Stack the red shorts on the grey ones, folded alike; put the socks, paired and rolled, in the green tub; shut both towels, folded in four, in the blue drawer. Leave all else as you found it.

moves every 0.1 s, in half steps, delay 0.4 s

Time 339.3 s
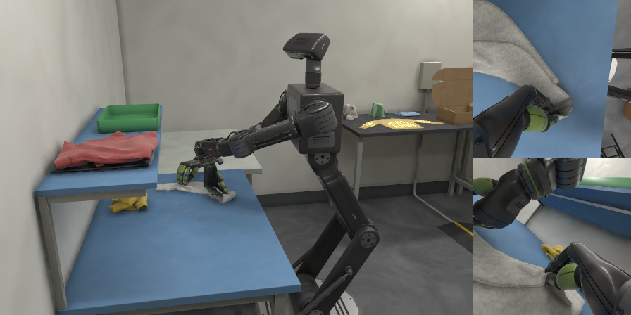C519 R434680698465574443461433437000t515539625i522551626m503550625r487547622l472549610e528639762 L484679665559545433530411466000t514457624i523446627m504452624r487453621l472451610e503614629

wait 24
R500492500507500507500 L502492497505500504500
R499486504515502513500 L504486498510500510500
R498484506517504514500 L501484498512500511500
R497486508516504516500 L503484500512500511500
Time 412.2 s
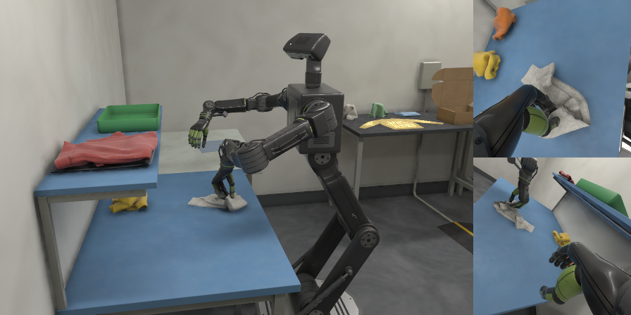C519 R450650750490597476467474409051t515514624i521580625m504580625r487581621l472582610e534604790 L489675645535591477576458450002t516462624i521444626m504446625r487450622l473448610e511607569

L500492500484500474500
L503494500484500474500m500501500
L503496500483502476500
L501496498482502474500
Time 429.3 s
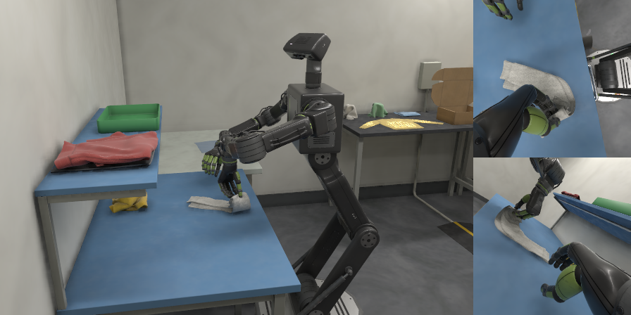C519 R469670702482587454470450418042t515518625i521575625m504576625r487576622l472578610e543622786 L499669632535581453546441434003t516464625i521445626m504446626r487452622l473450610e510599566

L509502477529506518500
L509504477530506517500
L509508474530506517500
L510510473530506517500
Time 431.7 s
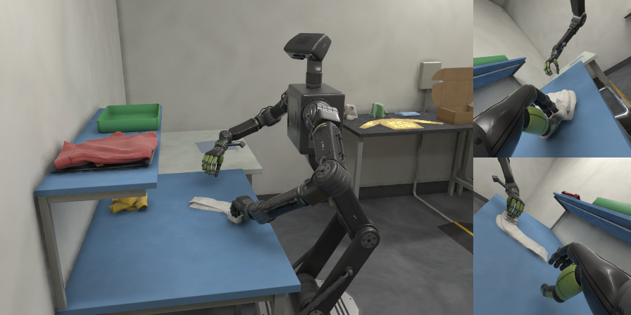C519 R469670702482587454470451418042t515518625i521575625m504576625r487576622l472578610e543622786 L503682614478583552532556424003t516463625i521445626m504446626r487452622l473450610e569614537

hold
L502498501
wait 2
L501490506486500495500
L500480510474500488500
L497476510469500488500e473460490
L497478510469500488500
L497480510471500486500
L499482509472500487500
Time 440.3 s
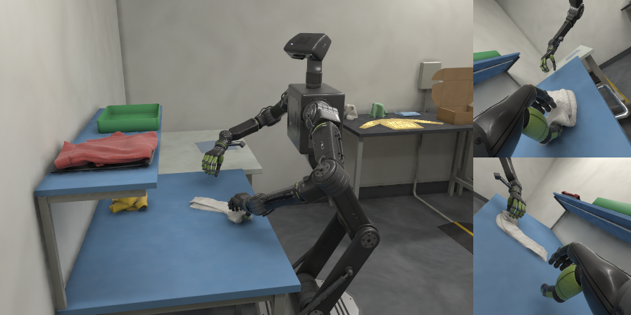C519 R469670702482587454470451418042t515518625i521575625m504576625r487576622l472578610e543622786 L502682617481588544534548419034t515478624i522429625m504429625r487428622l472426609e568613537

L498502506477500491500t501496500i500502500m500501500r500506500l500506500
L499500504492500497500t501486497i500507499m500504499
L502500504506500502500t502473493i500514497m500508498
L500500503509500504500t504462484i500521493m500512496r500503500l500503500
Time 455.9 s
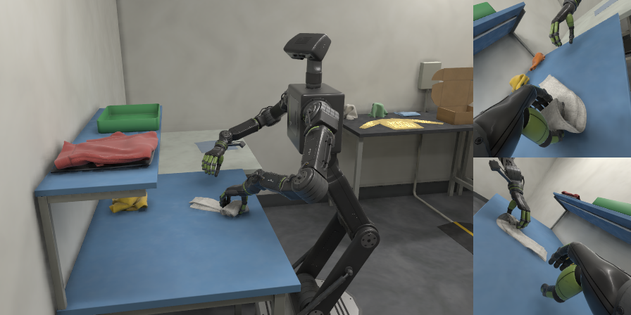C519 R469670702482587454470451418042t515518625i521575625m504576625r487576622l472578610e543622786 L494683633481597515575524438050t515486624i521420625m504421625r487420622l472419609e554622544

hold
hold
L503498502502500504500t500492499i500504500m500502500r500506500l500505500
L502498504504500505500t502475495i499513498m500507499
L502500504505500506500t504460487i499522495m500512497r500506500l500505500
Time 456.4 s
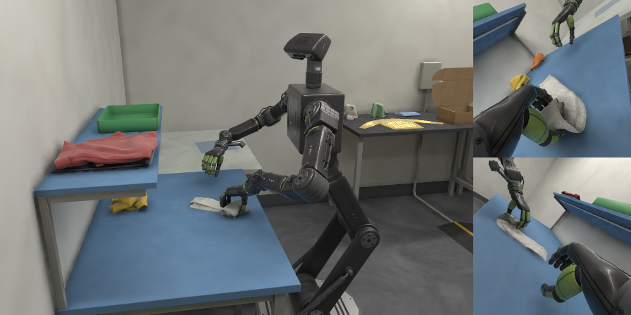C519 R469670702482587454470451418042t515518625i521575625m504576625r487576622l472578610e543622786 L494683632481597516575525438049t515485624i521421625m504421625r487420622l472419609e554622543

L499500502506498509500t504460484i499523494m500514497r500505500l501505500
L499498502505500506500t503472487i500518495m500513497r500508500l501508500
L498496503503500502500t502482492i500517495m500510498r500508500l500508500
L496494502495500494500i500519494m500510498r500508500l500508500
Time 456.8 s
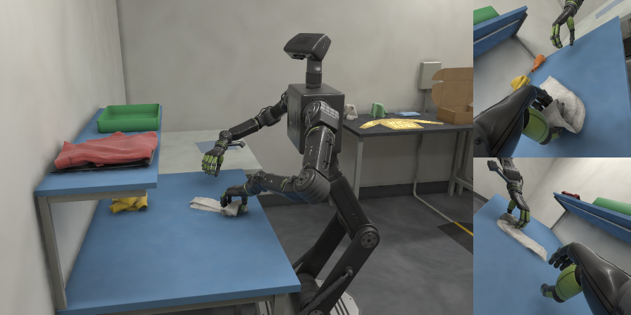C519 R469670702482587454470451418042t515518625i521575625m504576625r487576622l472578610e543622786 L494683633479596517574527439038t515477623i521425625m504423625r487425622l472423609e555623544

L496492505486500482500t501487495i499517496m501508499r500506500l500506500
L495490506480500476500t500492498i499514497m501506499r500505500
L496490505477500474500t499498501i500510498m500504500r500504500l500504500e431480517
L496492505477500471500t499501501i500508498r500504500l500504500
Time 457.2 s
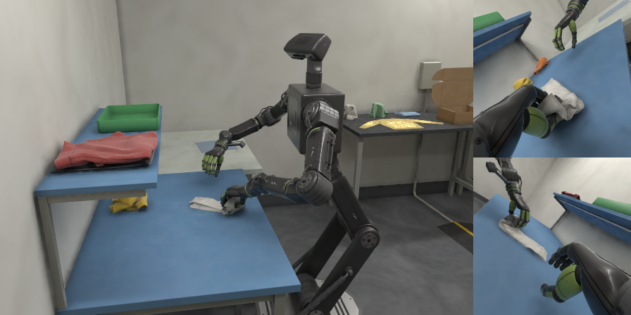C519 R469670702482587454470451418042t515518625i521575625m504576625r487576622l472578610e543622786 L493683634476595520573531440004t517453617i521435624m504435623r487433622l472432609e557625544

L496492505477500471500t499503502i500506499
L495492506477500471500t499503501i500504499r500503499l500502500
L495490506477500471500t499503501i500502500m500501500
L494492508477500471500t499502501r500502500l500501500
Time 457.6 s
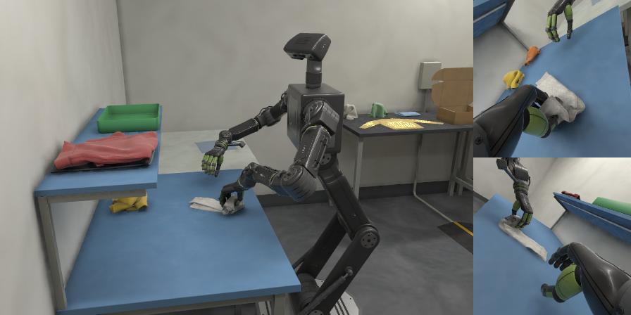C519 R469670702482587454470451418042t515518625i521575625m504576625r487576622l472578610e543622786 L492681634493600505577508437005t517457621i521437625m504437625r487439622l472437609e545621546

L493494507477500474500t499502501i500501500
L493494507479500475500t499503501i500499500m500499500r500499500l500498500
L495494506482500477500t499506500i500496500m500497500r500494500l500493501
L496494505489500487500t499508501i500494501m500495501r500491500l500491500
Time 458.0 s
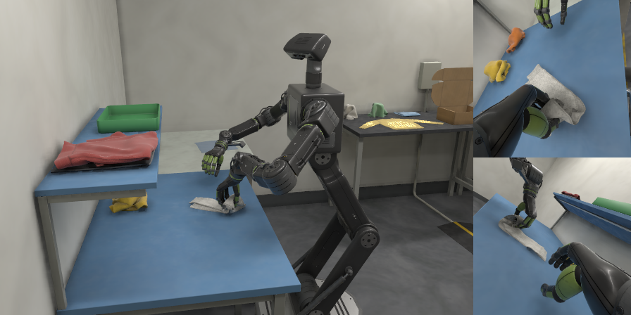C519 R469670702482587454470451418042t515518625i521575625m504576625r487576622l472578610e543622786 L492680635516598487576480438009t516463623i521439625m504438625r487441621l472440609e531619553

Li500495500l500492500
L501498498500500500500
hold
hold
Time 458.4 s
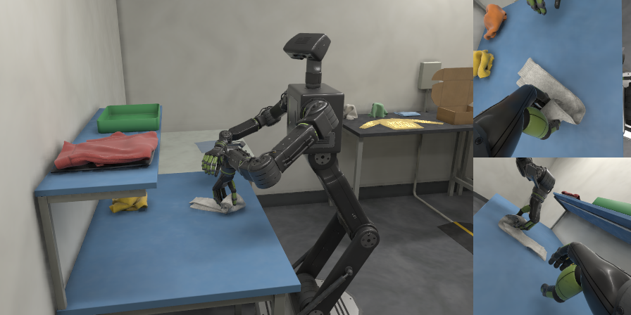C519 R469670702482587454470451418042t515518625i521575625m504576625r487576622l472578610e543622786 L491679636533591473570458443016t515468624i521437625m504437625r487439622l472436609e520617563

hold
hold
hold
L500496500502500501500t501503500i500497501m500497500r500497499l500497500
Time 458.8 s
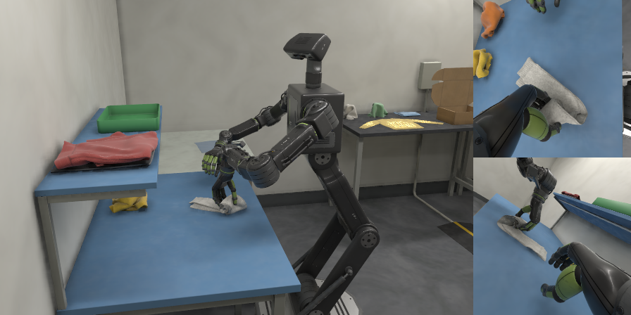C519 R469670702482587454470451418042t515518625i521575625m504576625r487576622l472578610e543622786 L491679636533590473570457443025t514473625i521433625m504433626r487433622l472430609e519617564

L498496503502500504500t501505500i500495501m500495500r500495499l500495500
L494496505504500505500t500506500i500495500m500494500r500494500l500495500
L494494505504500505500
L494494505505500506500t500505500i500496500m500495500r500495500l500496500
L493494507505500506500i500496500l500496500
L493494507507500507500t500505500i500494500m500495500r500495500l500494500
L491494509507500510500
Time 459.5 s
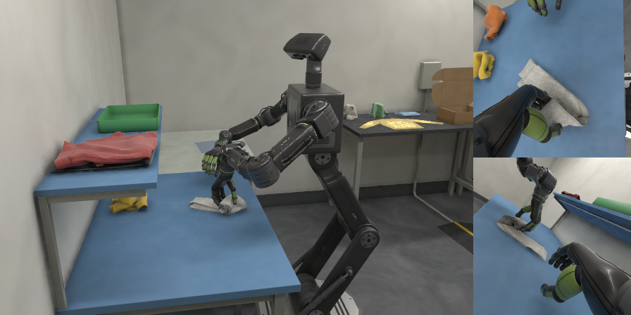C519 R469670702482587454470450418042t515518625i521575625m504576625r487576622l472578610e543622786 L489679637531591474571459442033t515477625i521429626m504429626r487429621l472426609e519617564

L490494507507500510500t500505500i500495500m500495500r500495500l500495500
L490494507509500511500t500504500i500496500r500496500
L487494511512500514500t500505500i500496500m500495500r500495500l501496500
L487494511513500517500t500504500i500497500l500497500
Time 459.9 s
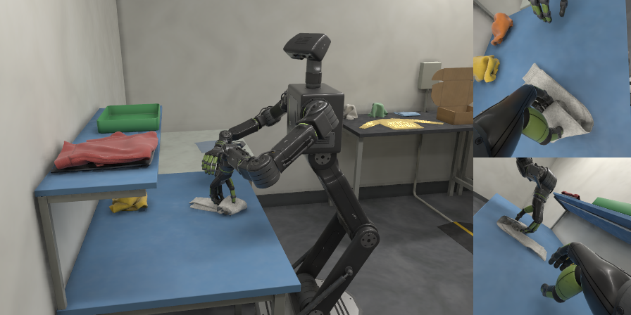C519 R469670702482587454470450418042t515518625i521575625m504576625r487576622l472578610e543622786 L487678639527594478573465441043t515482625i521424626m504424626r487424621l472421609e519618564

L487494511514500518500
L487494511514500518500l500499500
L486494509513500517500i500499500
L490496507512500514500
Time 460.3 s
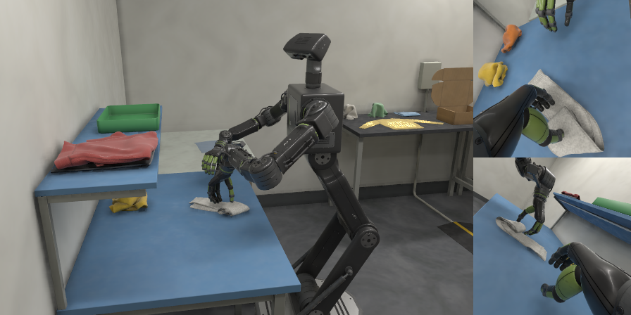C519 R469670702482587454470450418042t515518625i521575625m504576625r487576622l472578610e543622786 L484677642518597485575476438054t515487625i521419626m504419626r487418622l472416609e521619562

L495496504
L499498502502500504500
L502498501
hold
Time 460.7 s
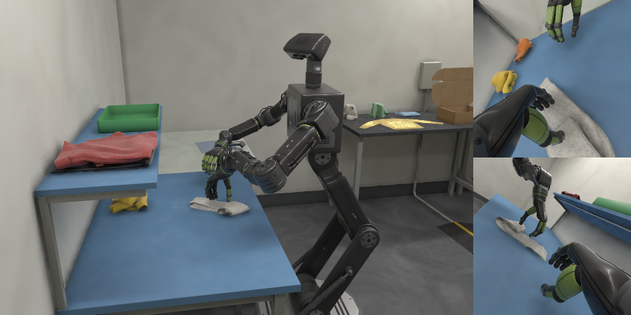C519 R469670702482587454470450418042t515518625i521575625m504576625r487576622l472578610e543622786 L481676644507600494577490437058t515490625i521417626m504417626r487416622l472414609e525621560

L505496496m500501500r501502500l500502500
L522490484505500504500t501491499i500505500m500503499e518490478
L540484472509500509500t500496500m500504500r500504500l500504500
L550486465509500511500t501487498i500507499m500504499
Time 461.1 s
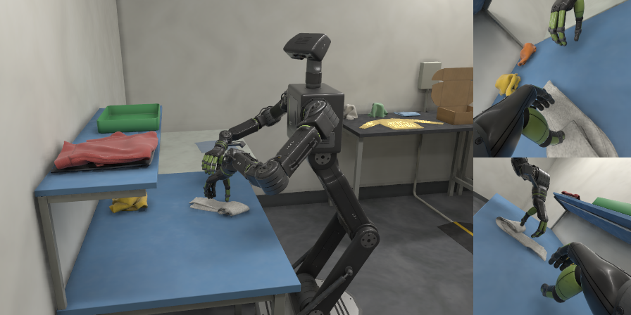C519 R469670702482587454470451418042t515518625i521575625m504576625r487576622l472578610e543622786 L479676646502600498577497437059t515490625i521416626m504417626r487416622l472414609e526622560

L554492463511500513500t500499500i500503500m500504500r500504500l500504500
L555498461512500514500t500490499i500506500
L555502461511500515500t499502501i500501501m500503501r500503500l500503500
L542510469511500515500t500494500i500504500m500501500
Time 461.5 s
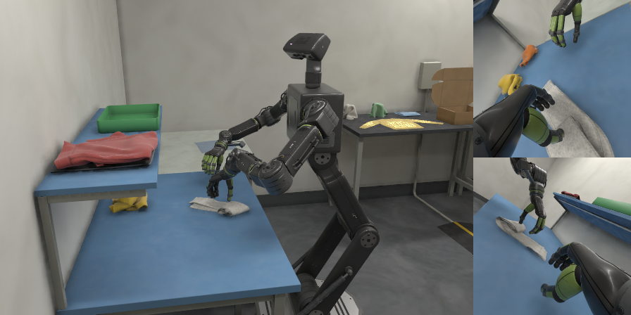C519 R469670702482587454470450418042t515518625i521575625m504576625r487576622l472578610e543622786 L483674643499600501577502437050t515485624i521420626m504419625r488418622l472416609e530620555

L527520480512500514500t500504501i500499500m500501500
L514538491511500513500t500503500
L506552495507500510500t500502500i500501500r500503500l500503500
L505536496505500506500m500503500
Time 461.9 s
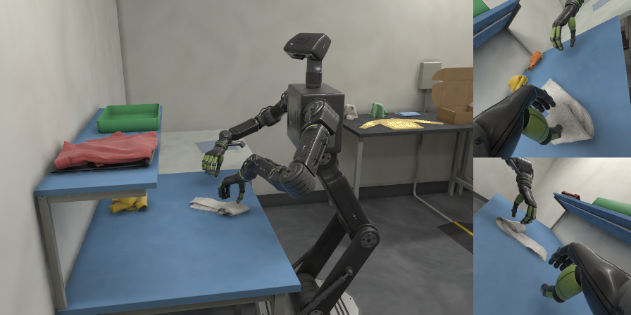C519 R469670702482587454470450418042t515518625i521575625m504576625r487576622l472578610e543622786 L494673635488599509576515437039t515478624i521425625m504423625r488422622l472420609e547618544

L507512497505500506500t500496500i500504500m500505500r500505500l500505500
L507500497505500506500t500499500i500501500m501500500r500506500l500505500
L505500496505500506500t501483496i500509498m500504499l500505500
L502500497507500507500t503467489i500518495m500508497r500504500l500505500
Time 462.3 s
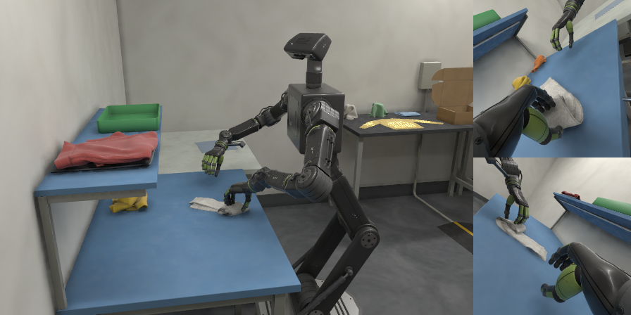C519 R469670702482587454470451418042t515518625i521575625m504576625r487576622l472578610e543622786 L498681632479596517574527439042t515481624i521425626m504424625r487424622l472422609e557621542

L502500497507500510500t505458481i499524492m500513496r500503500
L504498498507500510500t504469485i499519494m501511497r500504500l500504500
L506498499509500511500i499517494m501509498r500505500l500505500
L504500498511500513500t503479489i500519494r500505500
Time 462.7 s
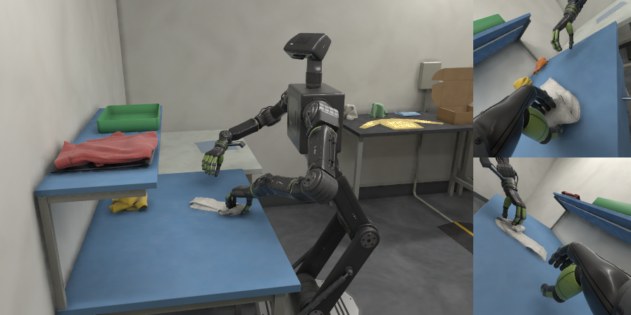C519 R469670702482587454470451418042t515518625i521575625m504576625r487576622l472578610e543622786 L499683632475594521573533440034t515477624i521429625m504426625r487430622l472428609e561622542

L504500498511500513500t503478488i500521493m500508498r500505500l500504500e539518508
L503498500509500511500t503477487i499522492m500509498r500504500l500504500
L500494500507500510500t503476486i498523491m500510497r500504500l500504500
L499490502t503475486m500510497r500504500l500504500
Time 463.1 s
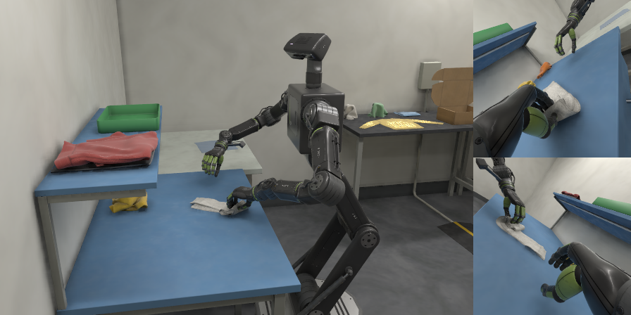C519 R469670702482587454470451418042t515518625i521575625m504576625r487576622l472578610e543622786 L499683632468591527570542442003t517455618i520437624m505436623r487435622l472433609e568625542

L498488503t504474486i502524491m500510497
L499490502502498501500t504474485
Li502525490r500502500l501502500
Lt500477488i495522492r500503499l501503500
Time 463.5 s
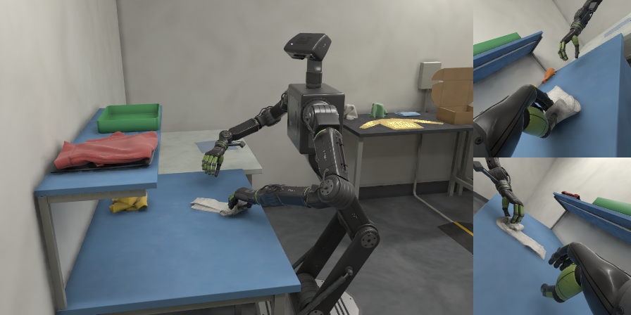C519 R469670702482587454470451418042t515518625i521575625m504576625r487576622l472578610e543622786 L499682632460586533566552445001t517455619i518438625m504439624r487440622l472438609e576629544

Lt498482492i493518494m501508497
Lt497487495i494516495m500507498r500503500l500502500
Lt498490496i498515495m500506498
Lt498493498i500513496m500505499r500502500l500501500
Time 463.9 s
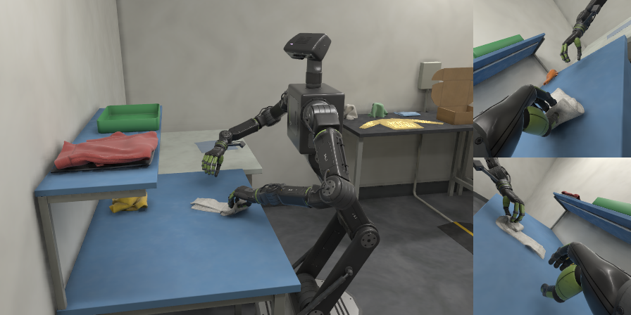C519 R469670702482587454470451418042t515518625i521575625m504576625r487576622l472578610e543622786 L498681632459585534566553447001t521455620i527439625m504439625r487442622l472441609e576629545

Lt498496499i500511497m501503499l500501500
Lt498499500i500509497
Lt498498500i499507498r500501500l500501500
Lt498499500i499506498m500502499
Lt498500500i499504499
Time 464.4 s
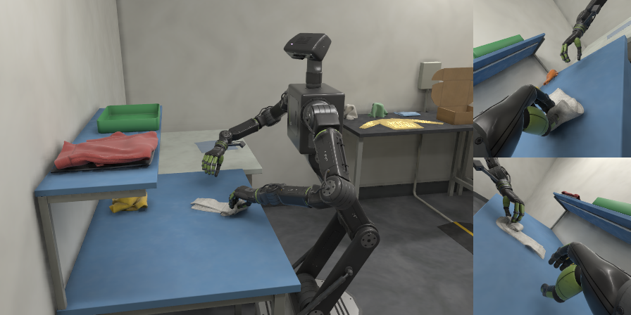C519 R469670702482587454470451418042t515518625i521575625m504576625r487576622l472578610e543622786 L498681632459585534566553447002t518457622i521439626m504440625r487446622l473444609e576629545

Lm500501500r500501500
Lt499500500
L499496502498500499500i500502499
L498488503491500491500t499500500r500499500l500499500
L495482504484500481500t499501500i501500500r500496500l500496500
L495482504479500475500r500495500l500495500
L496482505478500472500r500498500l500498500
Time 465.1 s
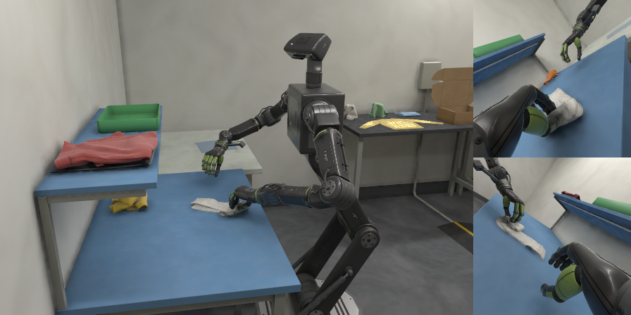C519 R469670702482587454470451418042t515518625i521575625m504576625r487576622l472578610e543622786 L498681632459585534566553447005t516463624i521443626m504442625r487447622l472445609e576629545

L496482505478502472500t500499500i500501500m500501500r500498500l500498500
L497482508478502472500i499501500
L497484508480500473500l500499500
L497486508480500473500t500498500
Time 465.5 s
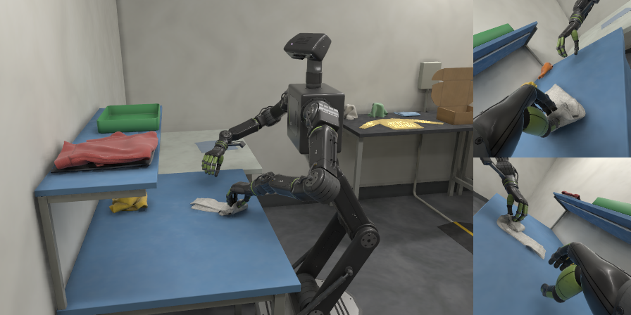C519 R469670702482587454470451418042t515518625i521575625m504576625r487576622l472578610e543622786 L497678633472593522572536441007t515464624i522442626m504442625r487443622l472441609e562622541

L495486506478500472500
L494486508478498472500
L494488508480498473500
L494488508479500475500i500501499
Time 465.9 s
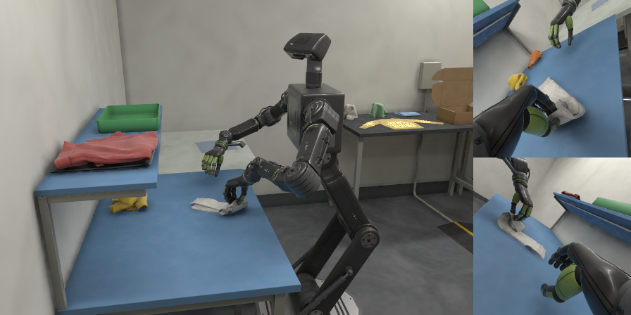C519 R469670702482587454470451418042t515518625i521575625m504576625r487576622l472578610e543622786 L497675633492599507577511437007t515464624i521443626m504442625r487442622l472440609e548617543

L493490507479500475500m499501500
L493492507478500472500
L494492508478498472500
L493494510479498475500t500498499i501501500
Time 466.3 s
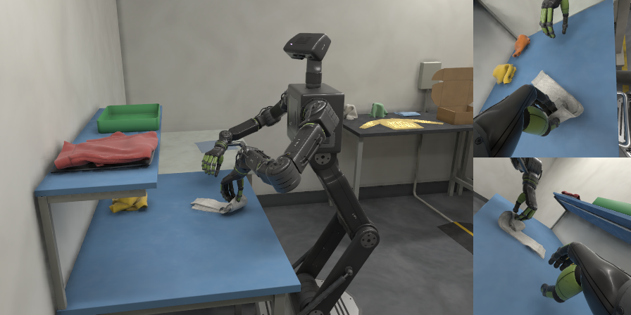C519 R469670702482587454470451418042t515518625i521575625m504576625r487576622l472578610e543622786 L496673634512599491577484438006t515464625i521443626m504442625r487442622l472440609e534615550

L491496509479500475500
L493498507480500473500
L493498507480498473500
L494500505480498473500m501501500
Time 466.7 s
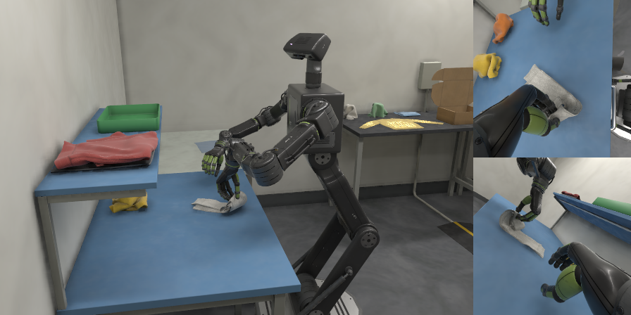C519 R469670702482587454470451418042t515518625i521575625m504576625r487576622l472578610e543622786 L495671635532591475571459443006t515464625i521443625m503443625r487442622l472440609e521614559

L494500505479500475500i499501500
L495502506479500475500t500498500
L494502508480500473500
L491502509480500473500m500500499
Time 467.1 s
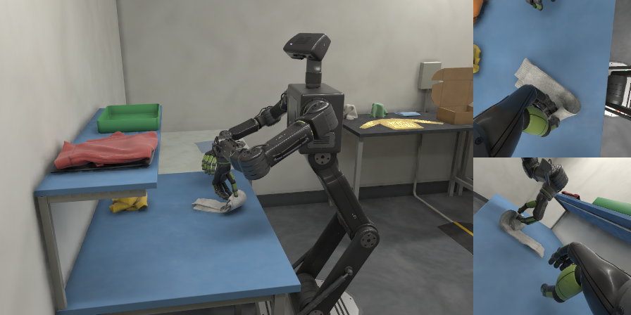C519 R469670702482587454470451418042t515518625i521575625m504576625r487576622l472578610e543622786 L493671637550578462561437452005t515463624i522443625m503443625r487442622l472440609e512613570

L490502510479500475500e474490567
L489504512479498475500e475486573
L480510518482498474500e478492588
L475516524483496476500i500502499
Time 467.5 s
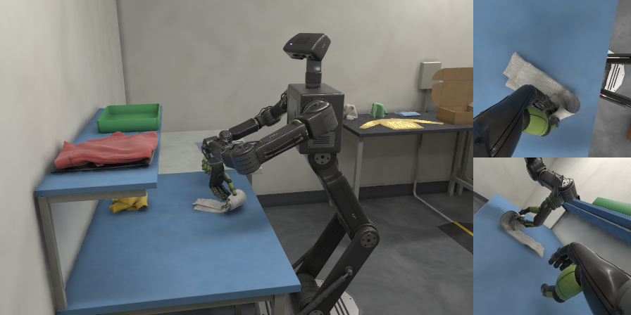C519 R469670702482587454470451418042t515518625i521575625m504576625r487576622l472578610e543622786 L492671638563561452548421462005t515463625i521443626m504443626r487442622l472440609e505613583

L484512518489498485500
L496504505
L501498496499500502500t500499499i500501500
Lm499501500
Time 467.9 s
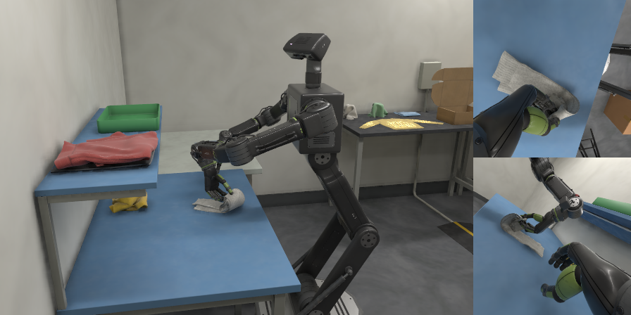C519 R469670702482587454470451418042t515518625i521575625m504576625r487576622l472578610e543622786 L488672641575536444529407478005t515463625i521443626m504443625r487442622l472440609e500611599

hold
hold
L502500501500500500500
L498506503
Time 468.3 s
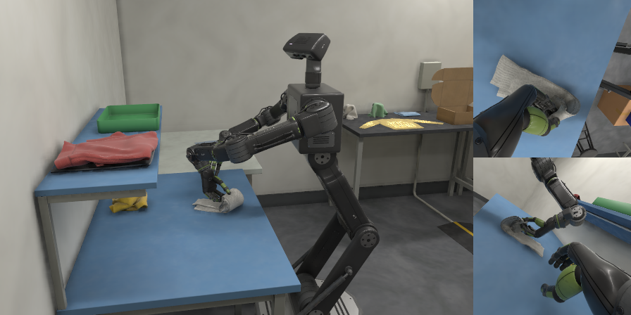C519 R469670702482587454470450418042t515518625i521575625m504576625r487576622l472578610e543622786 L487673643576531443524405482005t515463625i521444625m504443625r487442622l472440609e500612608

L494512505500500497500
L491510509i501500500m501500501
L490508510498500499500
L489506512m501500500
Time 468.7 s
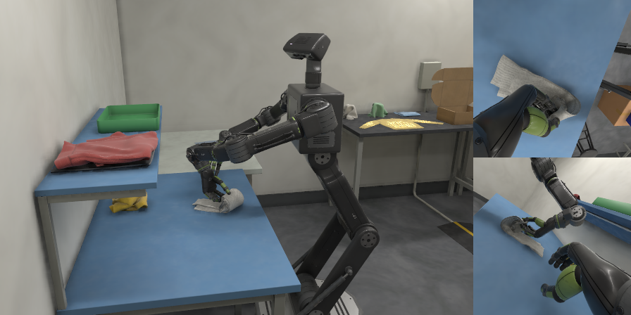C519 R469670702482587454470450418042t515518625i521575625m504576625r487576622l472578610e543622786 L487673643576531443525405482005t515463624i521444625m503443625r487442622l472440609e500612609

L489502512t500499500i499500499
L487502511
L487502511500500503500i499500500
L489504512502500504500
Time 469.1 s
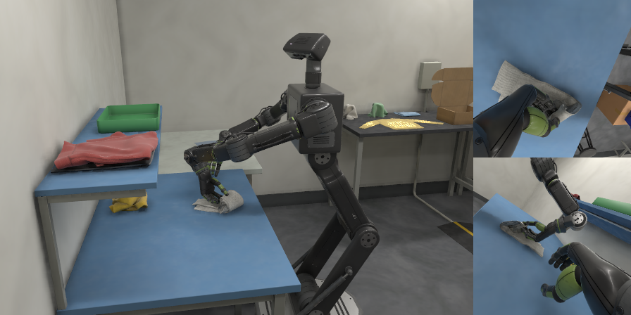C519 R469670702482587454470450418042t515518625i521575625m504576625r487576622l472578610e543622786 L484675646577529443523404483005t515463624i522443625m504443626r487442622l472440609e500613615

L489502512t500499500
hold
hold
L502498497
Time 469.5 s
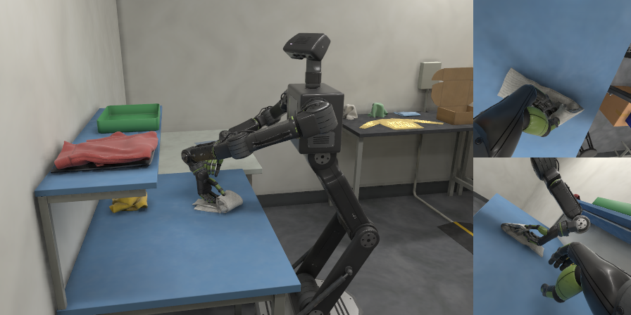C519 R469670702482587454470450418042t515518625i521575625m504576625r487576622l472578610e543622786 L481676649577530443524405483005t515463624i521443625m504443625r487442622l472440609e501613623

hold
hold
hold
hold
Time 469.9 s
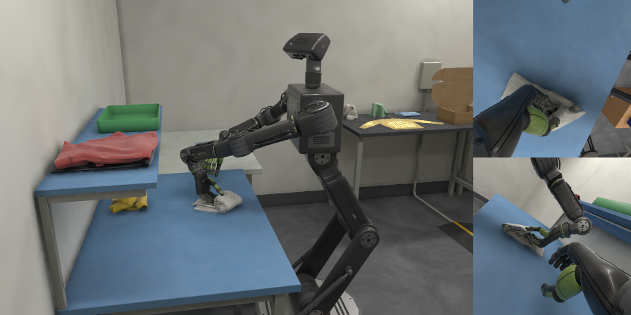C519 R469670702482587454470450418042t515518625i521575625m504576625r487576622l472578610e543622786 L479677650577530443525405482005t515463624i521443625m504443625r487442622l472440609e502612628

hold
Li501501500
L505496496
Lt500500501
L504498498
hold
Li499500500
Lt500500499
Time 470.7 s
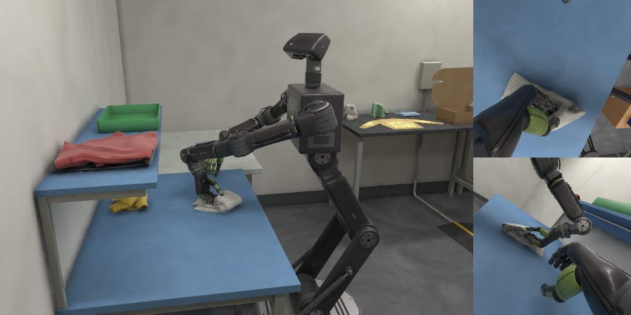C519 R469670702482587454470450418042t515518625i521575625m504576625r487576622l472578610e543622786 L479677650577530443525405482005t515463624i522443626m504443625r487442622l472440609e502612628

L504500498
L503506500t500499499i500501500r500501500l500501500
L503506500t500502500i500498500m500498500r500498500l500498500
L504502498t500501500i500499500m500499500r500499500l500499500
L504498495505500506500t500504500i500496500m500495500r500496500l500495500
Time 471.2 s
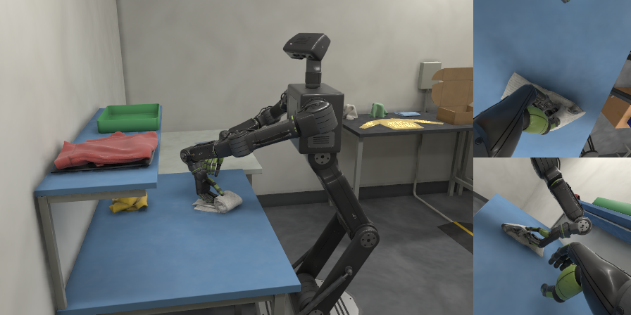C519 R469670702482587454470450418042t515518625i521575625m504576625r487576622l472578610e543622786 L479677650577530443525405482005t515463625i521443626m504443625r487442622l472440609e502612628

L506494492511500515500
L507490490516500522500t500504500i500496500m499493500r500496500l500496500
L507490493518500526500t500503500
L509492494522500528500t500503500i500497500r500497500l500498500
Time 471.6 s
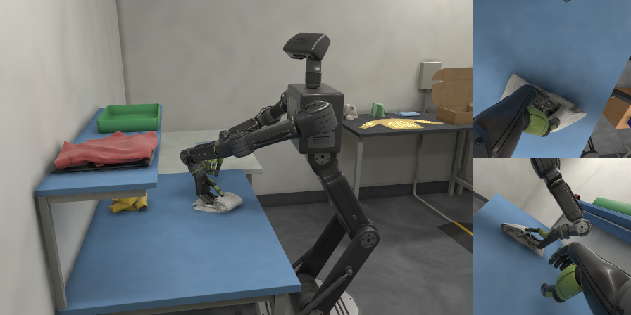C519 R469670702482587454470450418042t515518625i521575625m504576625r487576622l472578610e543622786 L479678650577530443525405482008t515465625i521442626m504442625r487441622l472439609e503613629

L508492496522498528500m500499500e501488420
L508492496521498530500t500502500i500498500r500498500l500498500
L508494496521500530500
L506494495523500529500t500502500i500498500m500499500r500498500l500498500
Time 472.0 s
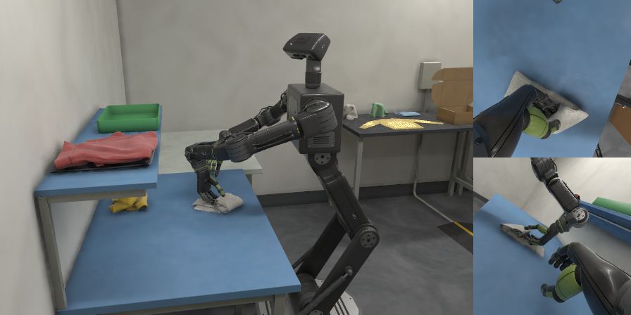C519 R469670702482587454470450418042t515518625i521575625m504576625r487576622l472578610e543622786 L480678649572545447536411473015t515468625i521438626m504437625r487438622l472435609e500612610

L506496495523500529500
L506498495522500528500t500502500i500498500m500498500r500498500l500498500
L507500497522500528500
L505500496521500530500t500503500i500497500m500497500r500498500l500497500
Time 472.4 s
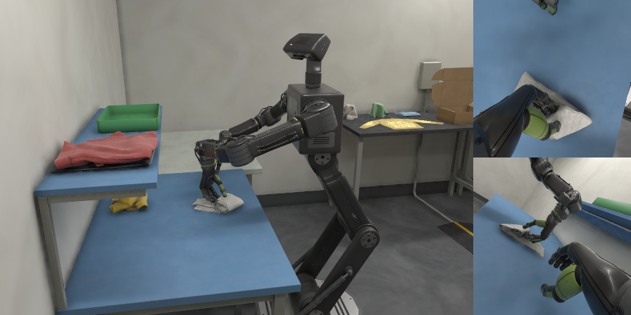C519 R469670702482587454470450418042t515518625i521575625m504576625r487576622l472578610e543622786 L481678649557570457557428459020t515471625i521436626m504435625r487435622l472433609e501610593

L505500496521500530500
L505500496522500528500t501504500i500496500m500497500r501496500l500496500
L505502496523500529500
L504502498522500531500t500504500i500496500m500496500r500496500l500496500
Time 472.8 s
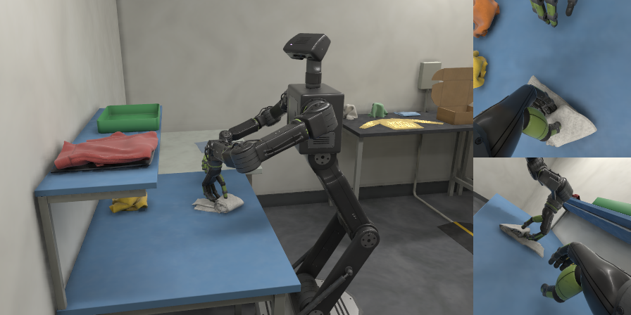C519 R469670702482587454470450418042t515518625i521575625m504576625r487576622l472578610e543622786 L481678649540587471570451448024t514473625i521434626m504433625r487433622l472431609e506611580

L501502498521500530500t500503500
L500504500520500527500t500504500i500497500m500496500r500496500l500496500
L500502500516500522500
L502500501511500515500
